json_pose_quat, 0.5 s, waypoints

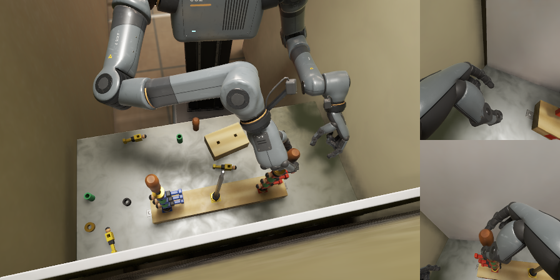R 579 121 380, -6 64 -76, 99 -6 -14, 17, tips 14 23 123, 25 68 125, 6 45 64, -14 43 57. L 481 337 151, 38 -43 -82, -63 -77 12, 32, tips 17 -13 123, 27 -80 125, 6 -44 75, -13 -40 66. Camera 770 -117 949, -40 8 -91, 10 99 4
{"right": {"position": [0.579, 0.121, 0.380], "rotation": [0.277, -0.701, -0.625, -0.202], "gripper": 0.017, "thumb": [0.014, 0.023, 0.123], "index": [0.025, 0.068, 0.125], "middle": [0.006, 0.045, 0.064], "ring": [-0.014, 0.043, 0.057]}, "left": {"position": [0.481, 0.337, 0.151], "rotation": [0.150, 0.905, -0.304, 0.258], "gripper": 0.032, "thumb": [0.017, -0.013, 0.123], "index": [0.027, -0.080, 0.125], "middle": [0.006, -0.044, 0.075], "ring": [-0.013, -0.040, 0.066]}}

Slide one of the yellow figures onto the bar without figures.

{"right": {"position": [0.524, -0.029, 0.287], "rotation": [0.172, -0.863, -0.420, -0.221], "gripper": 0.029, "thumb": [0.016, 0.015, 0.123], "index": [0.026, 0.078, 0.124], "middle": [0.006, 0.044, 0.074], "ring": [-0.013, 0.040, 0.066]}, "left": {"index": [0.026, -0.080, 0.125]}}
